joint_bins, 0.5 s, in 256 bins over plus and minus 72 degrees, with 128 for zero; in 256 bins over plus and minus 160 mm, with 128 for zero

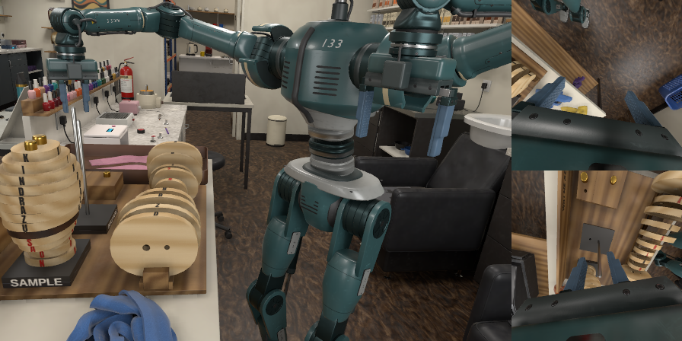R joints 117 53 -123 71 -72 85 111, 532 -422 1124, 1 -1 -100, -99 15 -1, 38. L joints 10 114 8 130 -61 88 -141, 292 336 1191, 0 0 -100, 0 100 0, 110. Torso joints 497. Base. Camera 825 606 1324, -64 -69 -34, -75 66 6

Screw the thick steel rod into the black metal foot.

125 137 135 122 121 132 11 87 128 128 128 128 128 128 128 255 127 128 128 128
